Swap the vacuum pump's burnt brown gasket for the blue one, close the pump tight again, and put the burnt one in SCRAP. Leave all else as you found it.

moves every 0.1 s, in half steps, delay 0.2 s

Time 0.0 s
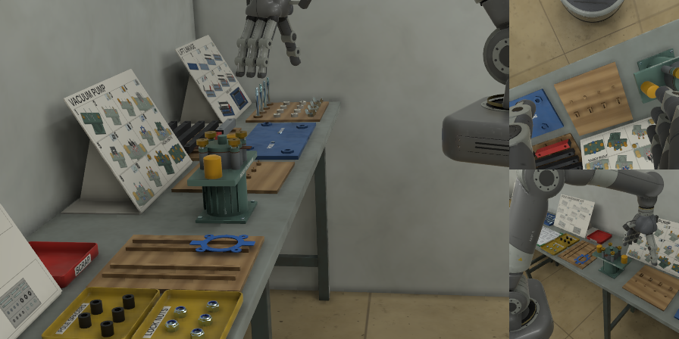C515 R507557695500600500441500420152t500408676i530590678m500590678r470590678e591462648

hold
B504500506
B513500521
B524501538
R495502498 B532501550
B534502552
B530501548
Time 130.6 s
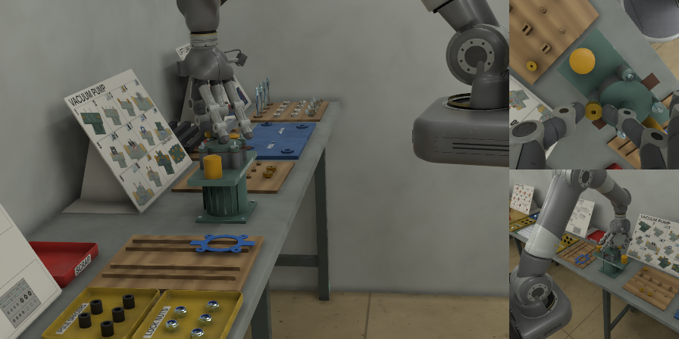C515 R471584653500600500561500421021t500476676i530608670m500520678r470615665e558469649

R500500500500500500500i500501500
Ri500501500
R501500502500514500500
R500498500500554500500i500502499m500502500r500501499
R499498498500588500500t500501500i500504497r500502498
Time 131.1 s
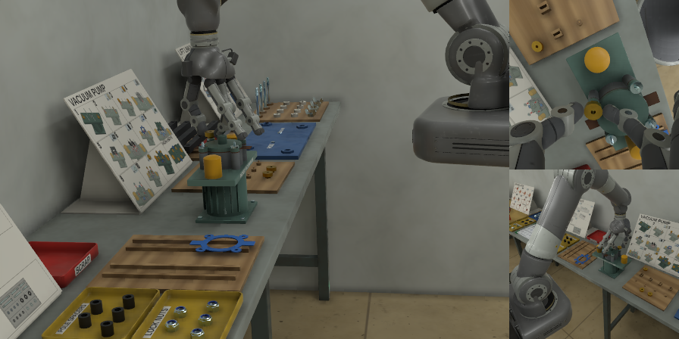C515 R471584653500600500576500435025t500474676i530610669m500522678r470615665e558469651

R499498498500600500500i500506496r500504497
R498498501500602500500i500507495r500506495
R498496501500602500500
R500496500500602500500i500507494r500506495
R500498500500602500500i500506495r500505496
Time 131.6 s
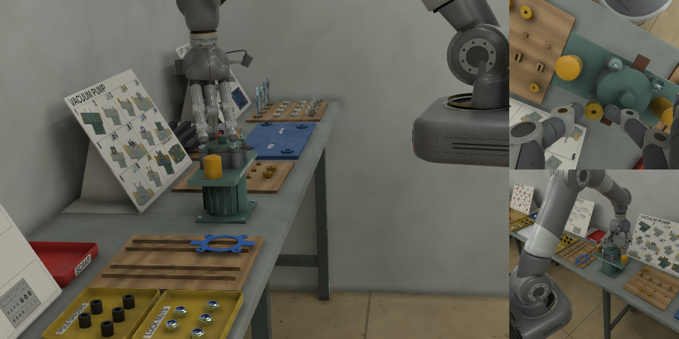C515 R470584653500600500509500400026t500474676i530613667m500524678r470616664e557468646

R500500500500602500500i500506495r500505496e495498471
R500500500500602500500i500505496r500504496
R500498500500600500500r500503497
R501498502500602500500i500501499r500504497
R501500502500602500500i500501499
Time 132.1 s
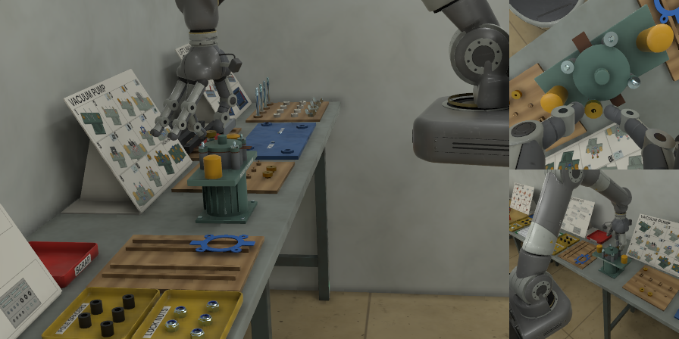C515 R470584653500600500421500438026t500475676i530623659m500524678r470621660e556468639

R500500500500600500500
R500500500500600500500i500502498
R501500502500602500500
R501500502500602500500
R500500500500602500500i500503497
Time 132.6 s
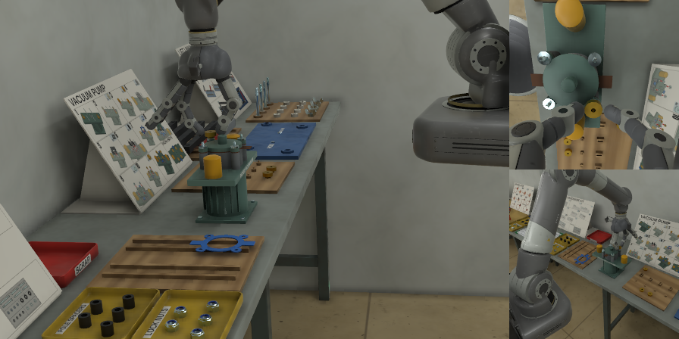C515 R470583654500600500405500532026t500475676i530623659m500524678r470625657e555468633

R500500500500604500500
R502502499500606500500
R503502501500606500500
R501502502502606499500e493508463
R500502500502606499500
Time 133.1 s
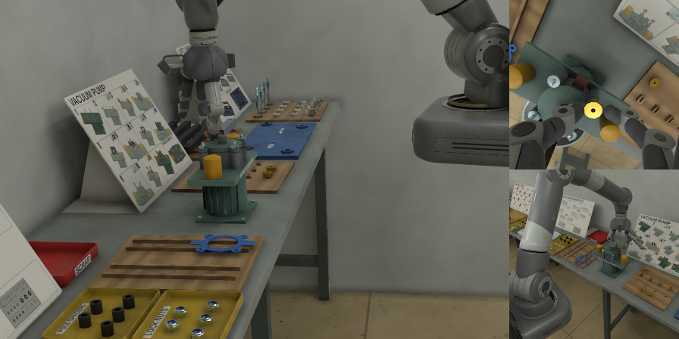C515 R470584654500600499478501597026t500475676i530622659m500524678r470625657e553469626

R499502498501606502500
R503502501501608502500
R503502501500606500500
R500502500500606500500
R500502500500606500500i500502498m500494500
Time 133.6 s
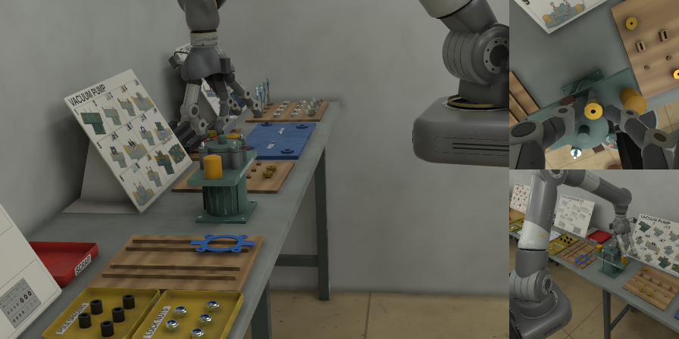C515 R471584654500600500573500568026t500474676i530622659m500524678r470625657e551471617

R502500499500606500500t500501500
R500500500500586500500m500494500
R499500498502542499500m500498500
Rt500504499i500502498m500495498r500498502
R500500500t500505498i500499501m500494497r500493506
